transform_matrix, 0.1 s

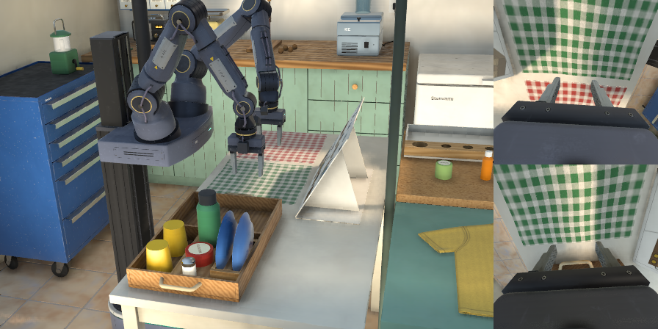R 415 -248 92, 0 0 -100, 100 -2 0, 76. L 419 29 93, 0 0 -100, -100 2 0, 60. Base. Camera 929 -1923 844, -27 88 -38, 96 28 -4
right matrix: 0.017 1.000 -0.003 0.415 1.000 -0.017 0.002 -0.248 0.002 -0.003 -1.000 0.092; gripper: 0.076
left matrix: -0.020 -1.000 0.000 0.419 -1.000 0.020 0.002 0.029 -0.002 0.000 -1.000 0.093; gripper: 0.060
base: 0.000 0.000 0.000

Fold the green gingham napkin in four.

right matrix: 0.017 1.000 -0.003 0.415 1.000 -0.017 0.002 -0.248 0.002 -0.003 -1.000 0.087
left matrix: -0.019 -1.000 0.000 0.418 -1.000 0.019 0.002 0.029 -0.002 0.000 -1.000 0.088
